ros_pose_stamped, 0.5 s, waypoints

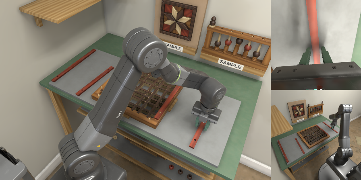R 498 -320 858, 0 0 -100, -1 -100 0, 32. Base. Camera -165 -384 1661, 61 39 -69, 53 -85 -1
pose: {position: {x: 0.4981, y: -0.3202, z: 0.8577}, orientation: {x: -1.000, y: 0.005, z: 0.001, w: 0.000}}
gripper: {position: 0.0319}
base: {forward: 0.0000, left: 0.0000, turn_left: 0.000}

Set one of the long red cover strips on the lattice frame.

pose: {position: {x: 0.4984, y: -0.3202, z: 0.8501}, orientation: {x: -1.000, y: 0.005, z: 0.000, w: -0.001}}
base: {forward: -0.0002, left: 0.0000, turn_left: 0.000}
